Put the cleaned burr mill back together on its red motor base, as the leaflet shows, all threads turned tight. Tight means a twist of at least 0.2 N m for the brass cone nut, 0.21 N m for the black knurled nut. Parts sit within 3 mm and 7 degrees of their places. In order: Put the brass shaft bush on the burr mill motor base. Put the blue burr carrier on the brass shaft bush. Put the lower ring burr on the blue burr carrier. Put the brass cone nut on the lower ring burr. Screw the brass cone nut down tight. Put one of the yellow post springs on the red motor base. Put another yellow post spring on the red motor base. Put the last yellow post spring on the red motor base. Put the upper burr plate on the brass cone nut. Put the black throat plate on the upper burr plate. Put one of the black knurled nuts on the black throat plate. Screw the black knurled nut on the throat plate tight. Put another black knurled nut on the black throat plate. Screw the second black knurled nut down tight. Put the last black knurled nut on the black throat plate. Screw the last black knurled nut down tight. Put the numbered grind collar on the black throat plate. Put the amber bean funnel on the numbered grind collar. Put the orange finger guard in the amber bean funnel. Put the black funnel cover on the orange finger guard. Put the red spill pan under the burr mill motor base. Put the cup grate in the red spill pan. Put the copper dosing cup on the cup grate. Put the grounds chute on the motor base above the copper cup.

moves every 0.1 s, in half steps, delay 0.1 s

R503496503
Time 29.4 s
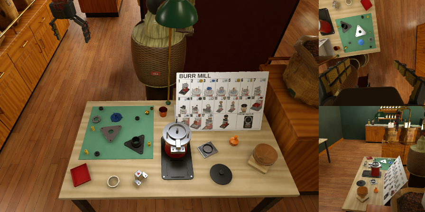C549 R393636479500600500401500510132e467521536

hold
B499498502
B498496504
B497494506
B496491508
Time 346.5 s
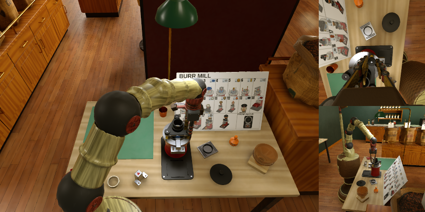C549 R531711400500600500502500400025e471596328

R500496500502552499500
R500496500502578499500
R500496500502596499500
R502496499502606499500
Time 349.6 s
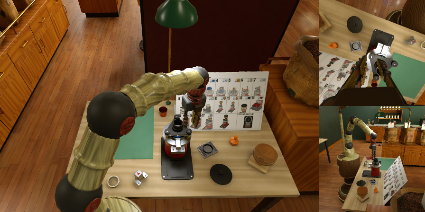C549 R531697400500600500407500463033e468593324

R500482497
R500488497
hold
R497496497
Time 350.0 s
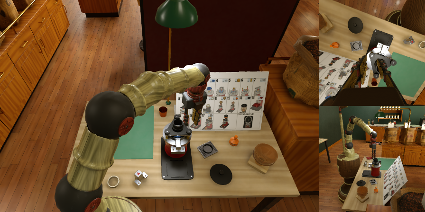C549 R531694400499600500407499463033e468592324

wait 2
B500500501
B496499508
B490496520
B482493535
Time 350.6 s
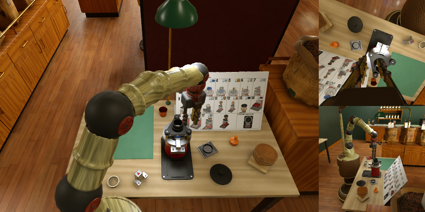C549 R530694401499600500407499462033e468592324

B476491549
B470489560
B466486568
B464485573
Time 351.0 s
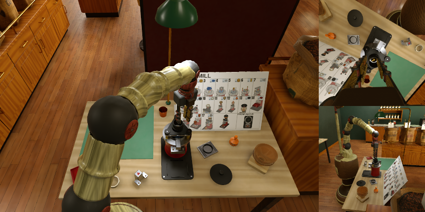C549 R520694405499600500415499448033e470592320

B464485574
B464485572
B467486568
B471489560
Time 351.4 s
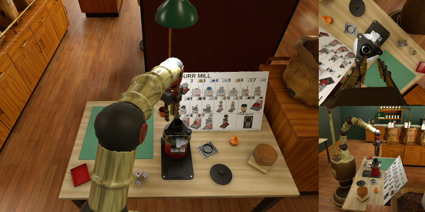C549 R506694409500600499428499431033e475592315

B476491548
B482493534
B490496520
hold
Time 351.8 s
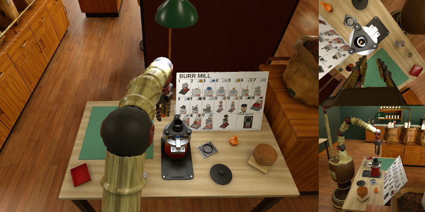C549 R497694409500600500437499422033e479592312

hold
hold
hold
hold
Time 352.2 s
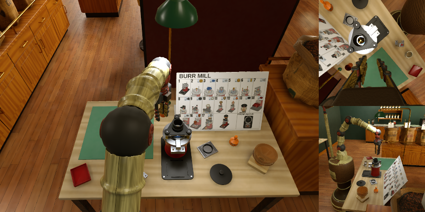C549 R496694409500600499438499422033e479592312

R496500493500494500540
R488506489500488500540
R479516481500480500540
R474522475500472500540
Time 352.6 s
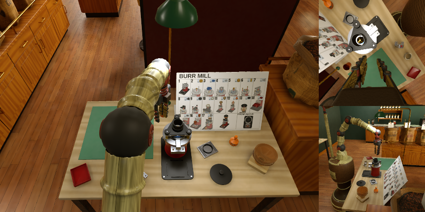C549 R495695408500600499441499419033e479592311

R465530467500462500540
R457538460501454502540
R448548452501444502500
R441554447500436500500
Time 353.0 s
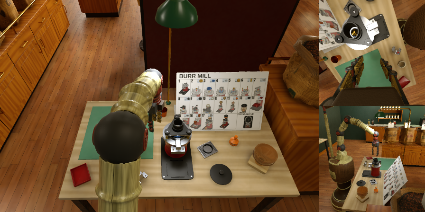C549 R487704401500600500469500405060e476591308

R435558442500430500500
R433560441498428501500
R433562441500428503500
R433562441500428503500
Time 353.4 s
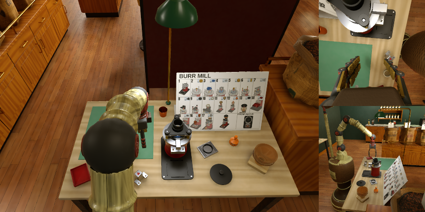C549 R473717390501600499520499402079e472591303

R432562439500428503500
R433560441501428502500
R435560442501430502500
R437558445498432501500
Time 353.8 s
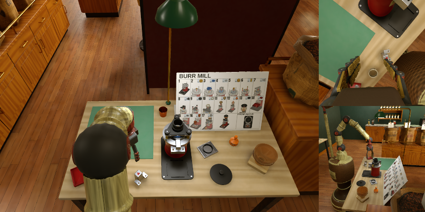C549 R460729379501600500563500422079e468592301

R441554447498438501500
R446550453500442503500
R453542458500448503500
R458536462500456503500
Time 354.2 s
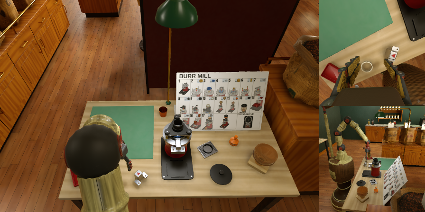C549 R446743368501600500593499464079e464594302

R463530468500462503500
R470526473500468503500
R477522478498474501500
R480516482501478502500
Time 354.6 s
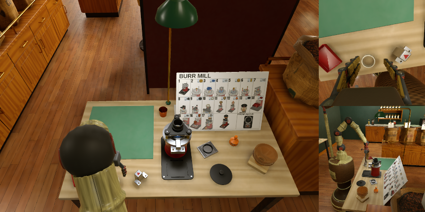C549 R439749362500600500599500488079e460597304

R486512486501484502500
R491506489500490500500
R494502492498494501500
R496500495
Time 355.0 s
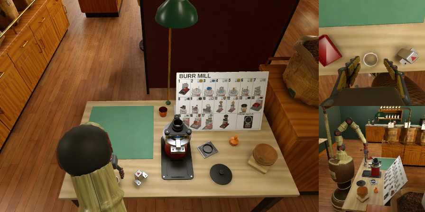C549 R435753359501600500600499501079e458598305

hold
R502498499500500500500
hold
hold
R499508496
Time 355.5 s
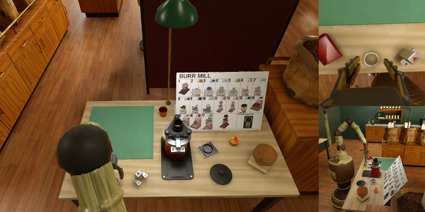C549 R435753359500600499600500502079e457598305

R498522491
R498534491
R499536496501498502500
R500530497
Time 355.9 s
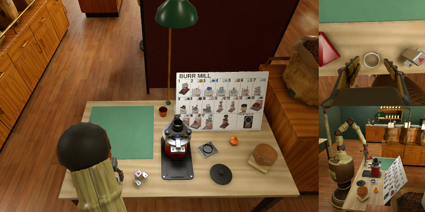C549 R434759358500600499600500502079e456600308

R502520499
R502512499
R502506499
hold
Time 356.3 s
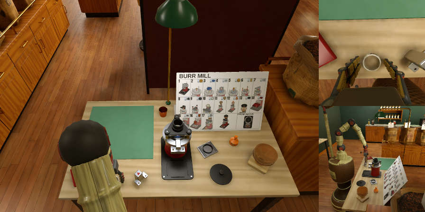C549 R434764358500600500600500503079e454603312

hold
R500498497500500500469
hold
hold
R502496499
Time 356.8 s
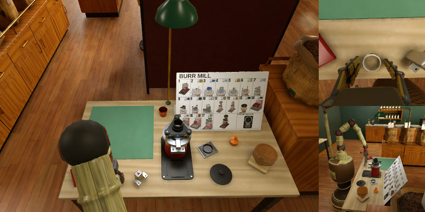C549 R434764358500600499600500503079e454603312

hold
hold
hold
hold
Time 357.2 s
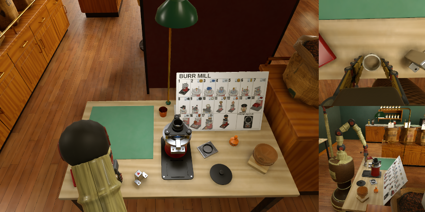C549 R434764358500600499600500503058e454603312

hold
hold
R503480500
R508460504
